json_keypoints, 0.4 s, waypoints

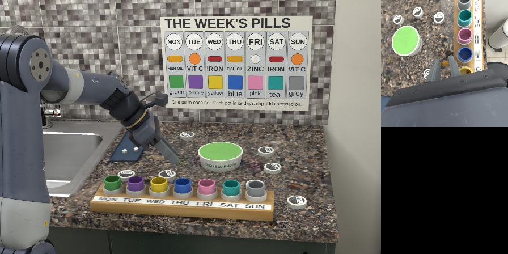R 493 -184 962, 19 -57 -80, -95 -30 -1, 23. Base. Camera -657 -502 1535, 90 21 -39, 21 -98 -4
{"arm": {"points": [469.9, -115.3, 1057.4, 513.7, -177.3, 962.0, 472.4, -190.5, 961.5]}, "base": [0.0, 0.0, 0.000]}

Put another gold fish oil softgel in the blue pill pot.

{"arm": {"points": [421.3, -146.4, 1043.7, 453.4, -212.2, 948.1, 434.3, -218.3, 948.0]}, "base": [0.1, -0.2, 0.000]}
